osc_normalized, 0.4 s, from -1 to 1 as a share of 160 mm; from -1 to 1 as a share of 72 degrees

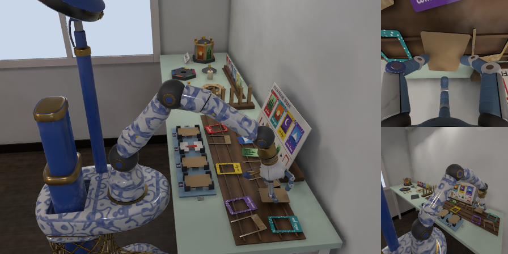R 625 -144 59, 33 -1 -95, 50 85 16, 61, tips 0 -42 147, 34 24 146, -28 17 145. Base. Camera 208 -1028 895, 9 85 -52, 99 -11 0

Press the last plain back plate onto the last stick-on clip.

[-0.300, 0.442, 0.060, -0.002, -0.001, 0.007, 0.35, 0.000, 0.000, 0.000, 0.000, 0.000, 0.000, 0.000, 0.000, 0.000, 0.000, 0.000, 0.000]
